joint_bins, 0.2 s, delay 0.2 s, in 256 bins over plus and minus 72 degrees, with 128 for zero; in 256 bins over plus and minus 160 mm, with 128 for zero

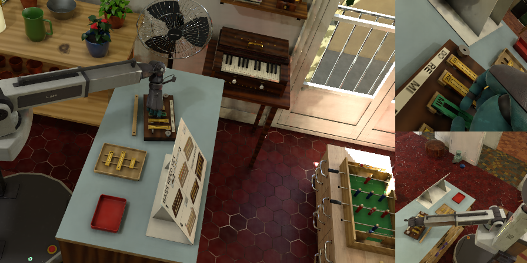R joints -29 82 230 -30 -98 117, 688 237 38, 0 6 -100, 4 -100 -6, 0, tips 18 33 105, 19 60 104, 7 33 74, -8 29 67, -17 31 59. Torso joints 692. Base. Camera 588 -1172 1584, 14 64 -75, 99 -5 14

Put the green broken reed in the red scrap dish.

128 128 128 128 128 128 1 127 128 128 128 128 128 128 128 128 128 128 128 128 128 128 128 128 128 128
